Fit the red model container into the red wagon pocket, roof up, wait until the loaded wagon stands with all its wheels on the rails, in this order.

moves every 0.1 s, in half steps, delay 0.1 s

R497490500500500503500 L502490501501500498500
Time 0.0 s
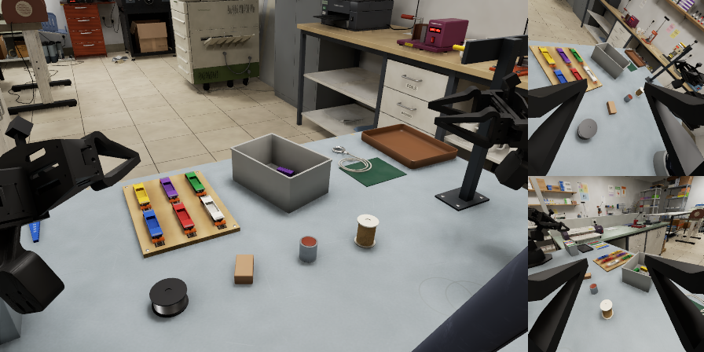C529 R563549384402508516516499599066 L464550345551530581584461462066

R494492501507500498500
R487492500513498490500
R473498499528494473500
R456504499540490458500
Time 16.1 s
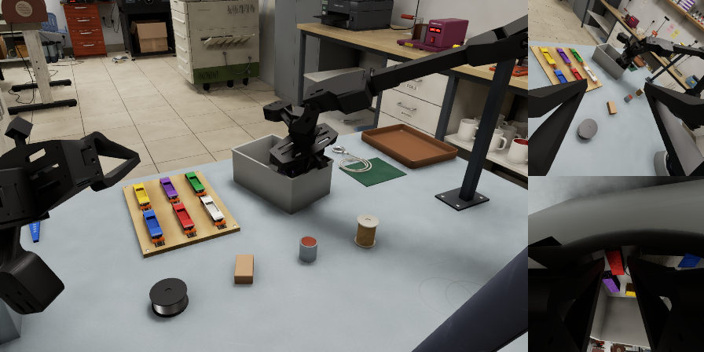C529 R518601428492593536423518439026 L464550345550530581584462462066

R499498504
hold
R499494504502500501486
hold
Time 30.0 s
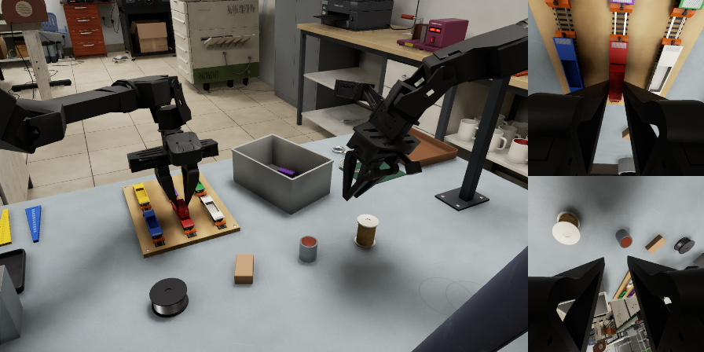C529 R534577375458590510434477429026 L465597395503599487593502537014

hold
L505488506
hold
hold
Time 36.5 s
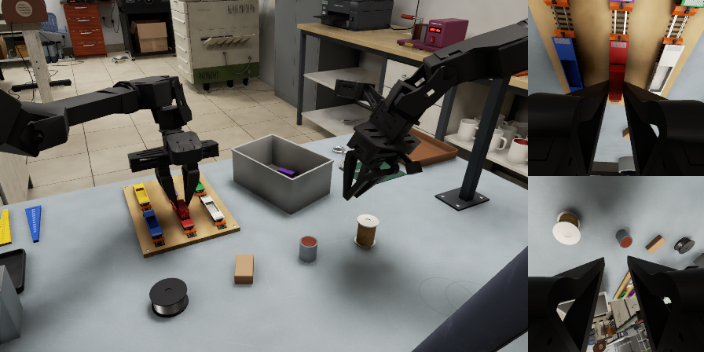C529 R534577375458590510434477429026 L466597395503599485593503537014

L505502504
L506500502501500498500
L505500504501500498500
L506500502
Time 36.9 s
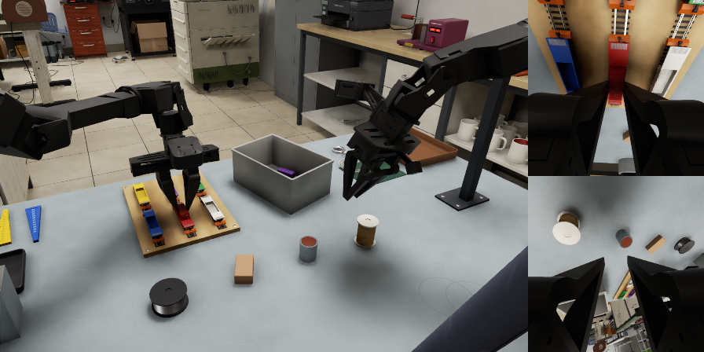C529 R534577375458590510434477429026 L466599395503599484593503537014

L506500502
hold
hold
L506496502501500498510
hold
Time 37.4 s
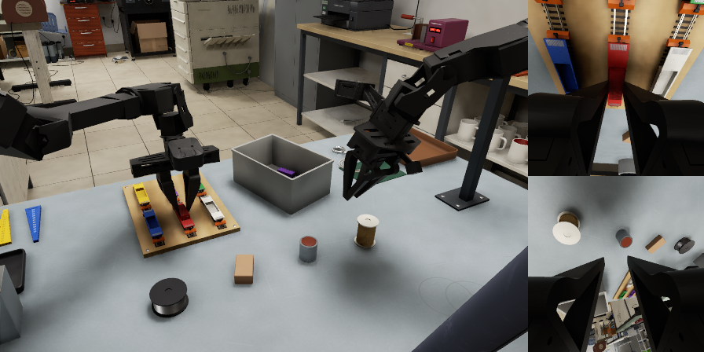C529 R534577375458590510434477429026 L466600395503599484593503537014

hold
L505490504
L505484504
L506460509507500498500
L505432514512500497500
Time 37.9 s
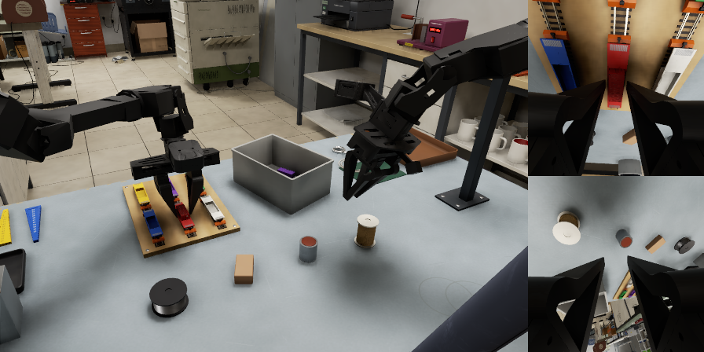C529 R534577375458590510434477429026 L466601395503599484593503537025

L504418508516500495500
L503408500524500495505
L501398486533500493500
L496394472542500492510
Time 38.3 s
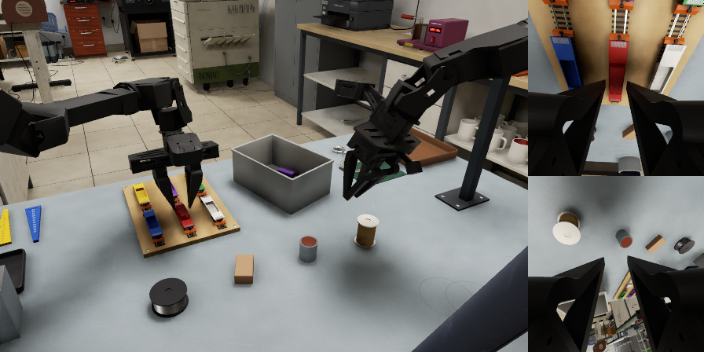C529 R534577375458590510434477429026 L466596394503599486593502537026

L490388460542500492500
L482386454536500492500
L481400455
L485420463
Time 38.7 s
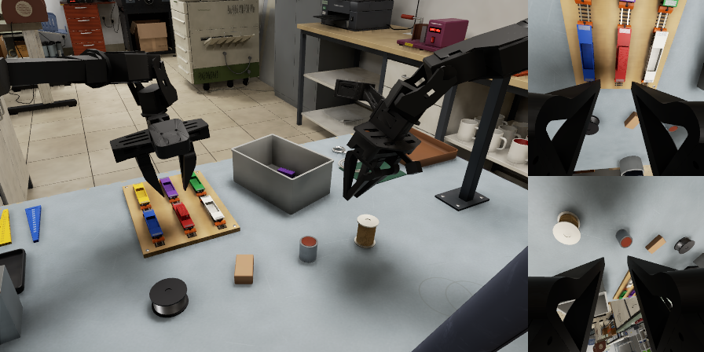C529 R534577375458590510434477429026 L464584389506600504593493537036

L491444478
hold
hold
L498470499
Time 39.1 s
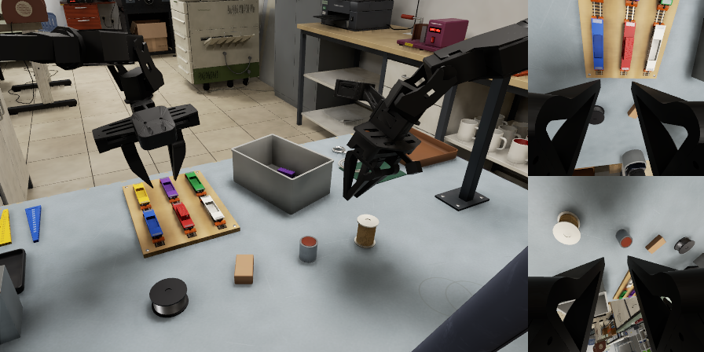C529 R534577375458590510434477429026 L462578384507599507593491537036

hold
hold
hold
hold
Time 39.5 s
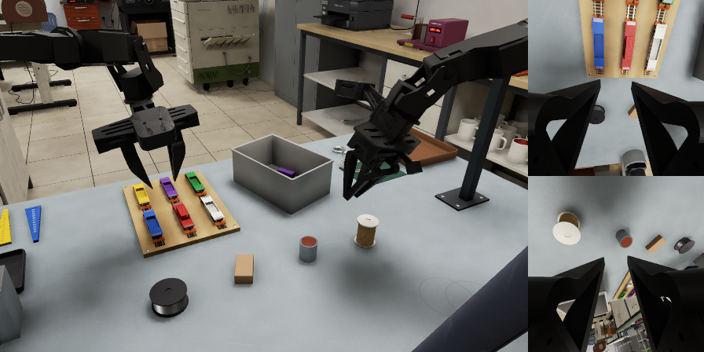C529 R534577375458590510434477429026 L462578384507600507593491537036

hold
hold
hold
hold
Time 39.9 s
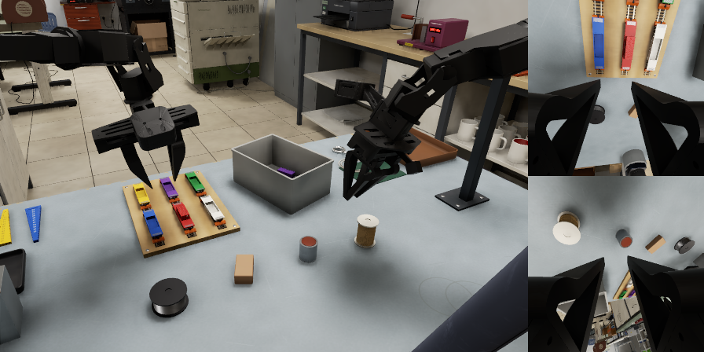C529 R534577375458590510434477429026 L462578384507600507593491537036

L499468502
hold
hold
hold
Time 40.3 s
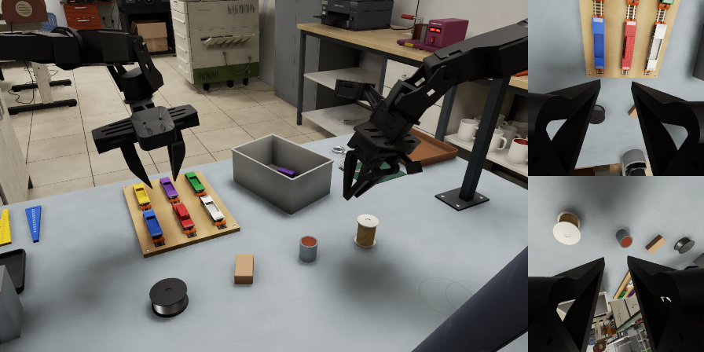C529 R534577375458590510434477429026 L462578384507600507593491537036

hold
hold
hold
hold
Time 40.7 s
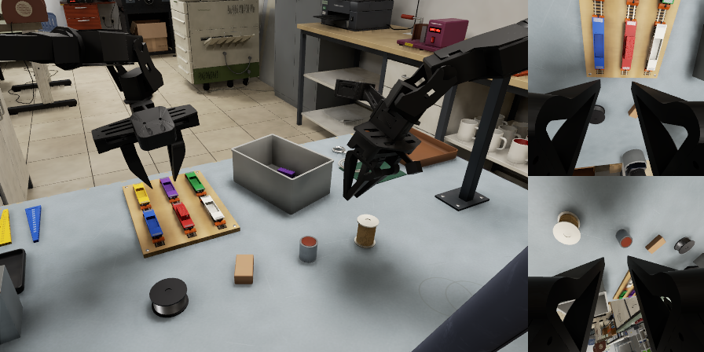C529 R534577375458590510434477429026 L462578384507600507593491537036

hold
hold
hold
hold
